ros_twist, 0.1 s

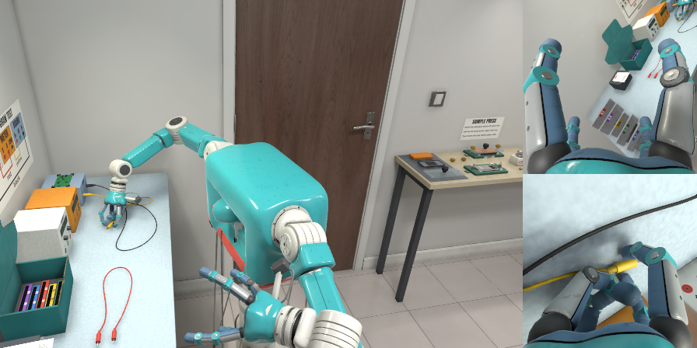R 424 -440 5, 31 33 -89, 92 13 36, 0, tips 0 18 95, 26 0 123, 0 26 123, 19 0 71. L 340 473 395, 58 -80 -15, -79 -60 13, 126, tips 0 73 123, 73 0 123, 0 -73 123, -73 0 123. Base. Camera 513 950 914, -41 -78 -46, -89 45 4

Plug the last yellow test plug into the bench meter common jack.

right_twist: {linear: {x: -0.008, y: -0.002, z: 0.021}, angular: {x: 0.39, y: 0.05, z: -0.09}}
right_gripper: {position: 0.000}
right_thumb: {thumb_x: 0.000, thumb_y: 0.000, thumb_z: 0.000}
right_index: {index_x: 0.000, index_y: 0.000, index_z: 0.000}
right_middle: {middle_x: 0.000, middle_y: 0.000, middle_z: 0.000}
right_ring: {ring_x: 0.000, ring_y: 0.000, ring_z: 0.000}
left_twist: {linear: {x: 0.000, y: 0.000, z: 0.000}, angular: {x: 0.00, y: 0.00, z: 0.00}}
left_gripper: {position: 0.126}
left_thumb: {thumb_x: 0.000, thumb_y: 0.000, thumb_z: 0.000}
left_index: {index_x: 0.000, index_y: 0.000, index_z: 0.000}
left_middle: {middle_x: 0.000, middle_y: 0.000, middle_z: 0.000}
left_ring: {ring_x: 0.000, ring_y: 0.000, ring_z: 0.000}
cmd_vel: {linear: {x: 0.000, y: 0.000}, angular: {z: 0.00}}
